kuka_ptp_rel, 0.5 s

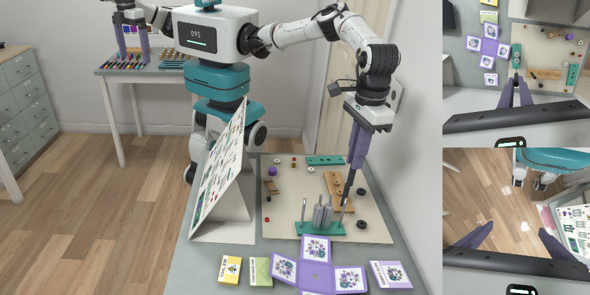R joints 128 34 -92 107 -54 99 -105, 355 -117 1167, 0 0 -100, 0 100 0, 128. L joints -19 115 -6 50 -55 86 -78, 338 720 1052, 0 0 -100, -65 -76 0, 14. Torso joints 379. Base. Camera 1054 912 1539, -63 -56 -55, -65 76 -3

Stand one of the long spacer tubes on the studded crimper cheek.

L: PTP_REL {A1 -0.32, A2 -1.32, A3 -0.54, A4 1.49, A5 -0.53, A6 -2.19, A7 0.62}
L: GRIP(8.7)
